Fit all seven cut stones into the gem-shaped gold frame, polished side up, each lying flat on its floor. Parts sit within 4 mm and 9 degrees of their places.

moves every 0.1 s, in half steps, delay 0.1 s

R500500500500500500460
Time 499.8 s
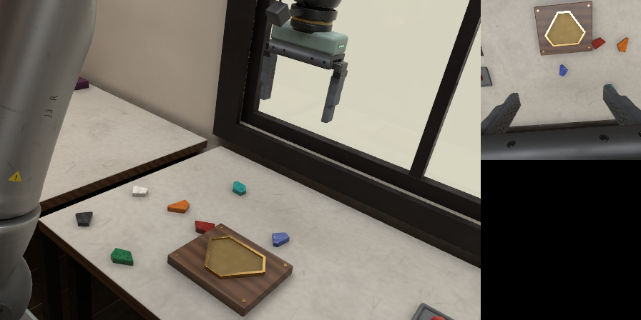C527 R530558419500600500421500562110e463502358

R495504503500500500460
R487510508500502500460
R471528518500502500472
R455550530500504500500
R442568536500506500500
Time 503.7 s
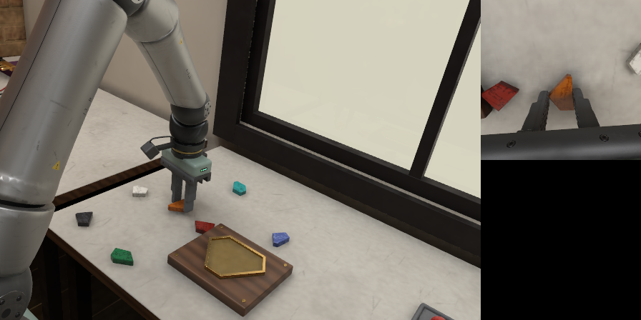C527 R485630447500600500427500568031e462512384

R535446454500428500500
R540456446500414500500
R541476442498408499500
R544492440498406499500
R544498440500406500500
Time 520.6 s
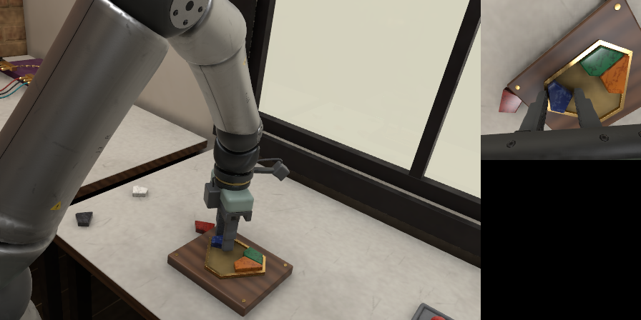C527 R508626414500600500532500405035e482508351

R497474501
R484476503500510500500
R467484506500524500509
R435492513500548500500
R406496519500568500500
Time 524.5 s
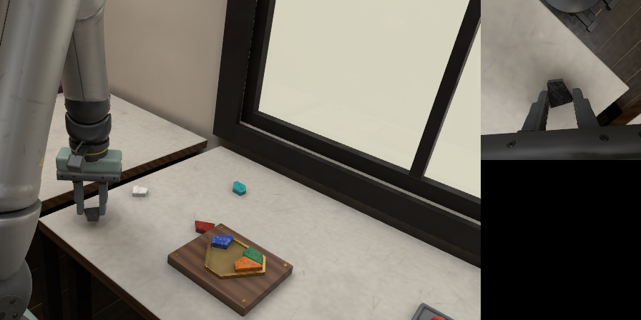C527 R444626428500600500401500483031e453502366

R608472477500466500500
R610488476498466499500
R608496475498466499500
R610502476500466500500e541506490
R610500476500466500500e543508488
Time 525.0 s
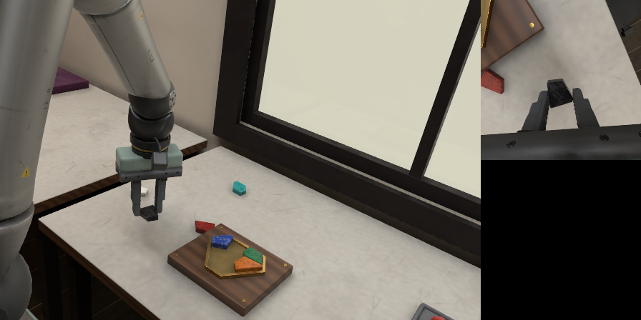C527 R473619421500600500411500454031e456500356

R608500475501466498500e545510491
R608500477501466498500
R604502476501468498500
R595504479500472500500
R567508486500480500500
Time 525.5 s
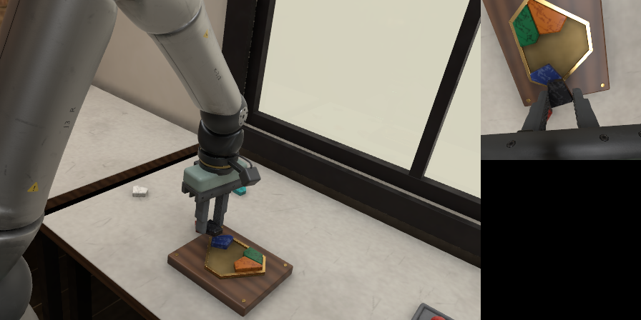C527 R503620414500600500430500429031e469503353

R543514490501486498500
R518510497
hold
hold
hold
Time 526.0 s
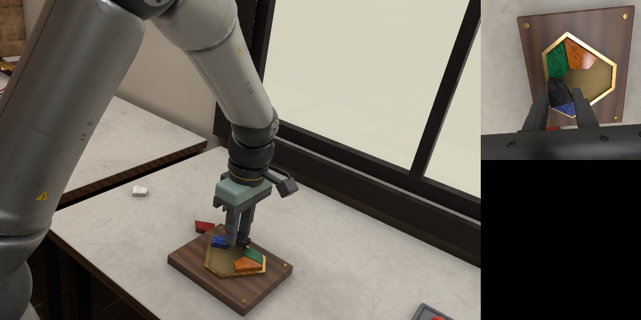C527 R514622412500600500438500421031e476506353

R500500500
R500504500
R500510500
R498512499
R500510500
R500510500
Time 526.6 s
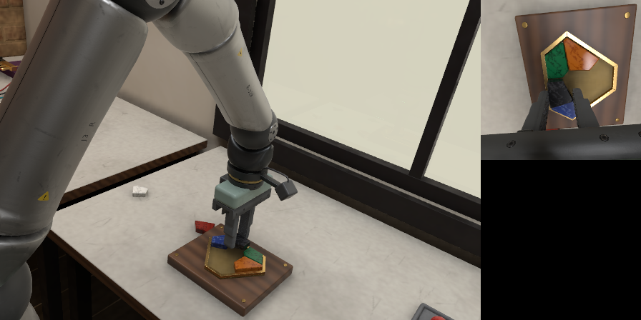C527 R514623412500600500438500421031e477506353

R500510500
R500510500
R500508500
R500504500
R500502500500500500510
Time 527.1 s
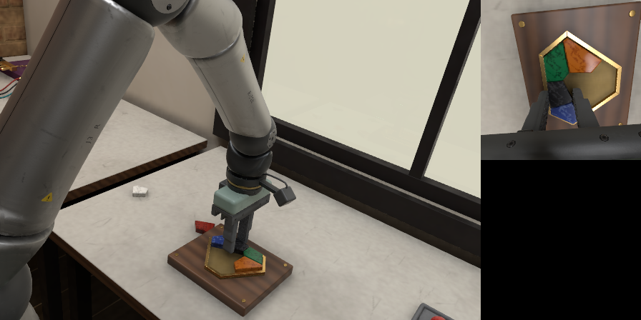C527 R514626412500600500438500421031e478507354

R500502500500500500505
hold
R500500500
hold
hold
R500486500
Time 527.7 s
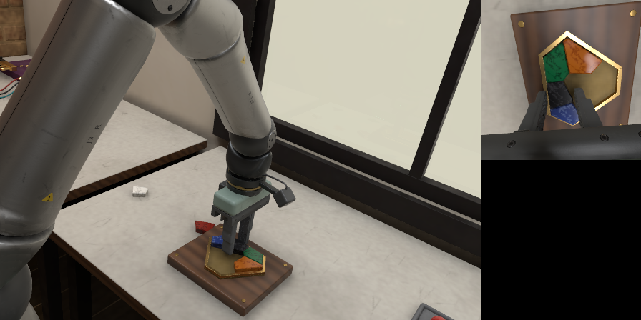C527 R514626412500600500438500421036e479507354

R499474502500502500500
R500474508500512500500
R502482520500528500511
R501492538499554502500
R500498554499576502500
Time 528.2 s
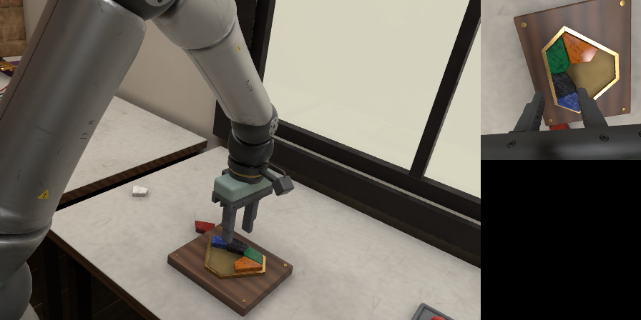C527 R514621417500600500422500438047e476507356

R500502565500590500500
R499500569500596500500
R501500571500600500500
R501500570500600500500
R501500570500600500500
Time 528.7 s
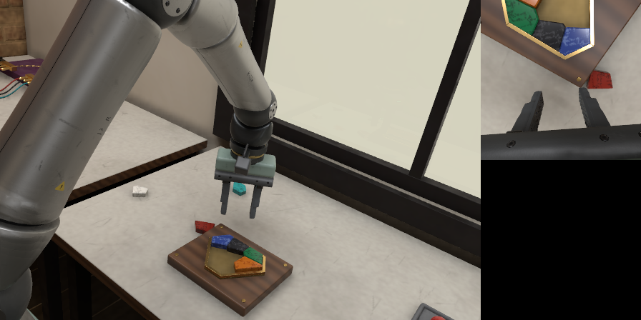C527 R514621433500600500401500514047e477510367

R501500570500600500500
R501500570500600500500
R499500569500600500500
R501500570501600498500
R501500570501600498500
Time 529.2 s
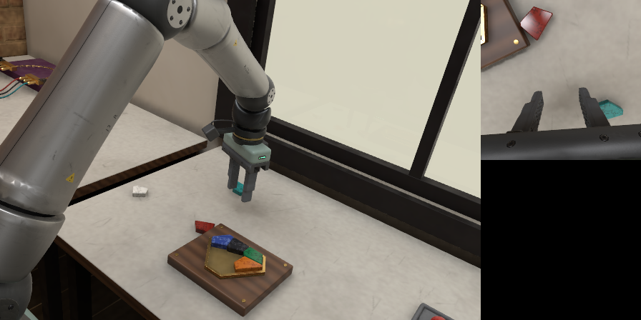C527 R514621453500600500454500589047e475517383

R501502570500598500500
R501504570500598500500e494540553
R500518565500594500500
R500532559502586501500
R500532546501564498500
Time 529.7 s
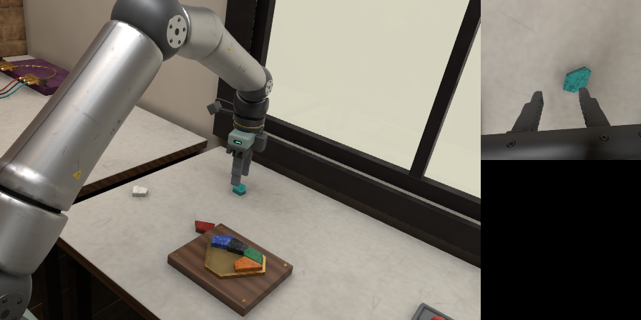C527 R515624471500600499542501591047e473528399

R500520527501538498500
R501510511502518501500
hold
hold
hold
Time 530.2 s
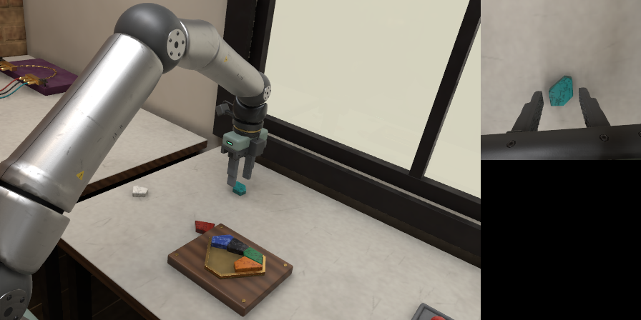C527 R515628476500600500564500577047e472534405

R500514500
R500526500
R500524500
R500512500
hold
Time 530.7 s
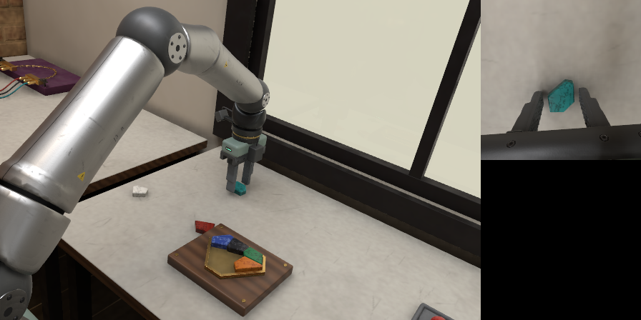C527 R515632476500600500564500577047e472535406

hold
R500500500500500500482
hold
hold
hold
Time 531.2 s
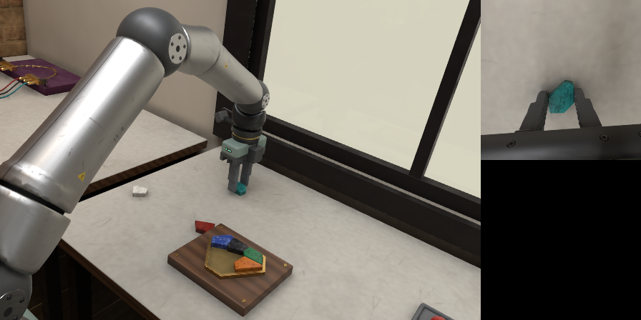C527 R515632476500600500564500577034e472536406

hold
R500500500500500500494
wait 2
R498488485500496500500
R496472467500490500500
R494452437500480500500
R492444412498470499500
R491452395500464500500
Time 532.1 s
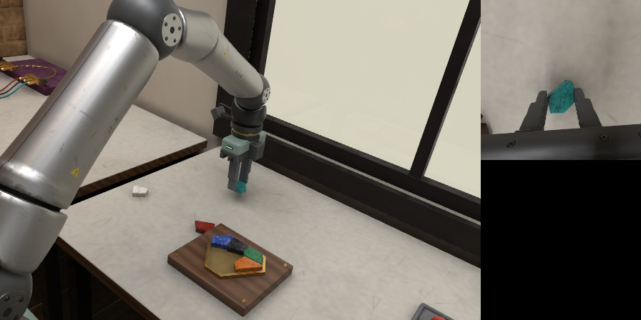C527 R514623463500600500552500585034e470524396

R491472390500462500500
R489488388498460499500
R489496388497460501500
R489498388497462501500
R492500386500462500500
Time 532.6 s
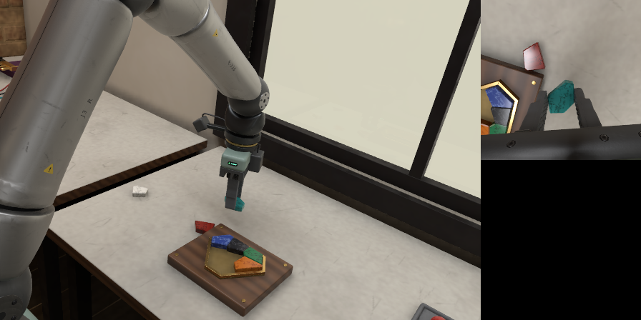C527 R511620436500600500521500598034e467511378

R489500388500462500500
R489500388497462501500
R489500394498462499500
R493502403500466500500
R495508429499476502500
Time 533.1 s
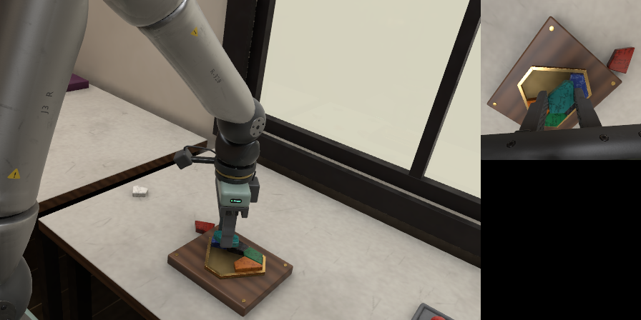C527 R508620403500600501482499598034e459501356

R497514457497486501500
R498510480498492499500
hold
hold
hold
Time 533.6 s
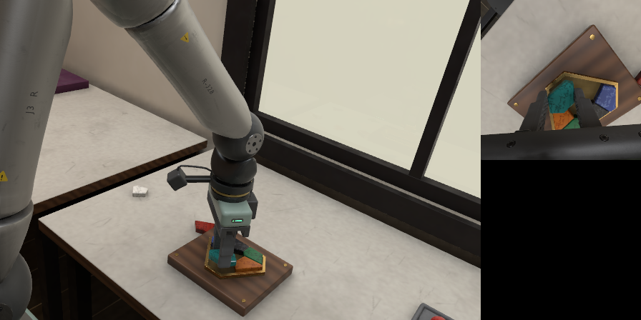C527 R507622397500600500475500597034e458500354

R500504500500502500500
R500508500
R499510502500502500500
R499510502
R500510500
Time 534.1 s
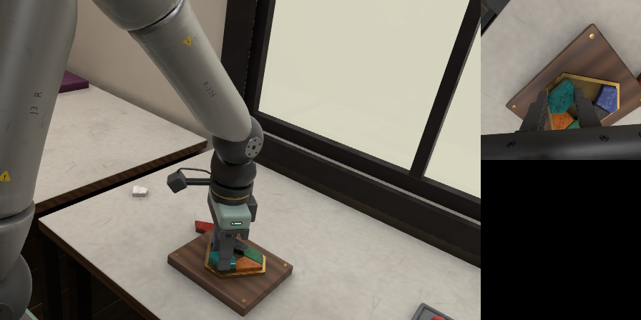C527 R507623398500600500476500597034e459501355

R500512500
R500510500
R500508500
hold
R500504500500500500510
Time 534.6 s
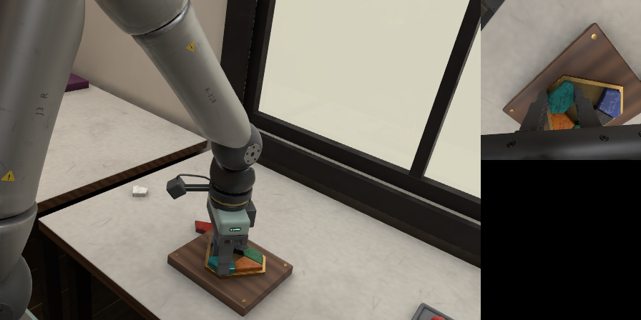C527 R507626397500600500476500597034e460501357

R500502500500500500505
hold
hold
hold
hold
R500486500
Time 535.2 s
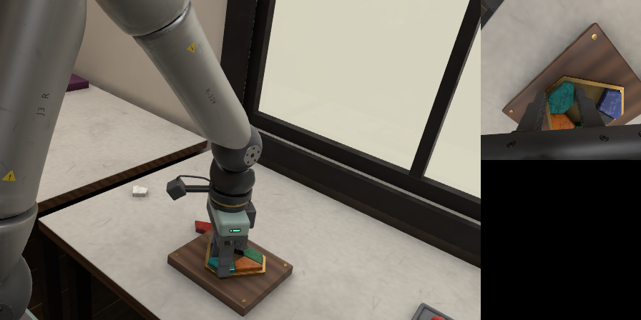C527 R507626397500600500476500597039e461501357

R499474502500502500500
R496476511500506500500
R494484527500512500504
R486492552500524500500
R479498573500536500500
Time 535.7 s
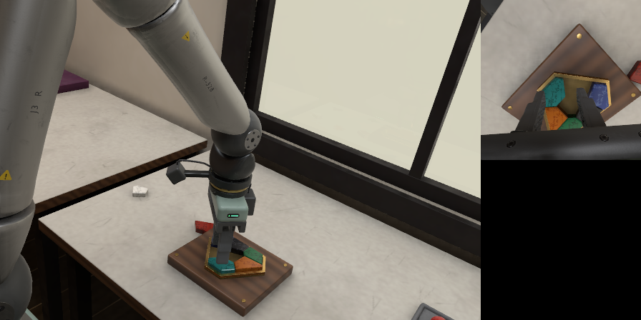C527 R506621404500600500486500599043e458501357

R475500586500542500500
R476502591500544500500
R476516591500542500500
R478530583502538501500
R483528560502528501500
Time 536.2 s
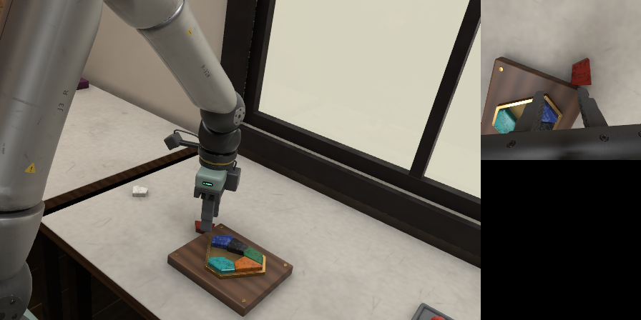C527 R500624426500600499522501598043e460505368

R489520534500518500500
R495510515
hold
hold
hold
